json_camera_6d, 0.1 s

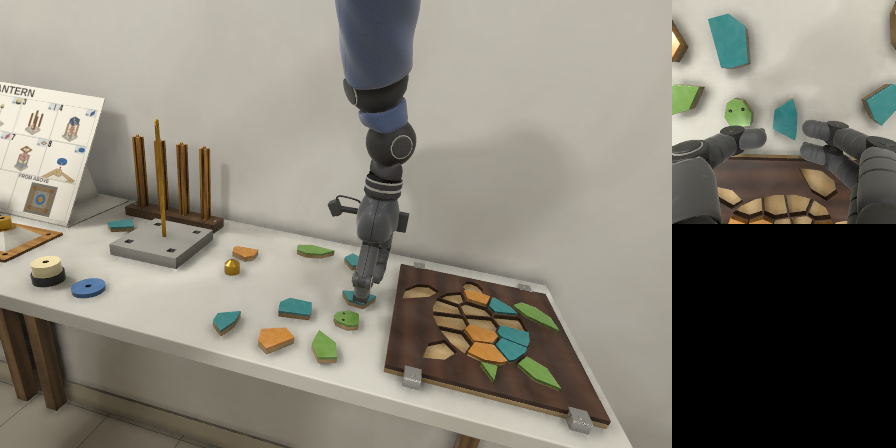R 54 114 695, -11 91 39, 25 -35 90, 40, tips 0 -32 159, 15 30 161, -15 31 160. Base. Camera 409, 11 -91 -39
{"arm": {"position": [0.054, 0.114, 0.695], "rotation": [-0.960, -0.202, 0.191, 0.254, -0.355, 0.900], "gripper": 0.040, "thumb": [0.000, -0.032, 0.159], "index": [0.015, 0.030, 0.161], "middle": [-0.015, 0.031, 0.160]}, "base": [0.000, 0.000, 0.000]}

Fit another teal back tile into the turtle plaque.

{"arm": {"position": [0.053, 0.125, 0.701], "rotation": [-0.960, -0.203, 0.191, 0.254, -0.354, 0.900], "gripper": 0.040, "thumb": [0.000, -0.031, 0.159], "index": [0.015, 0.030, 0.161], "middle": [-0.015, 0.031, 0.160]}, "base": [0.000, 0.000, 0.000]}
